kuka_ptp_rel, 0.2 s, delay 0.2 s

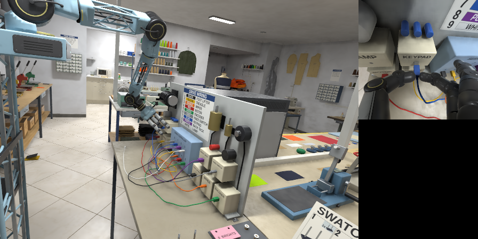R joints -9 82 29 102 43 -67 55, 715 275 172, 72 -18 -67, -14 -98 12, 7, tips 0 -18 159, 30 95 176, 0 12 160, -30 95 175. Torso joints 951. Base. Camera 230 -982 565, 43 87 -24, 90 -41 11

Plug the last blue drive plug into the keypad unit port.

PTP_REL {A1 0.02, A2 -0.03, A3 0.05, A4 -0.24, A5 0.47, A6 0.22, A7 -0.38}
GRIP(0.0)
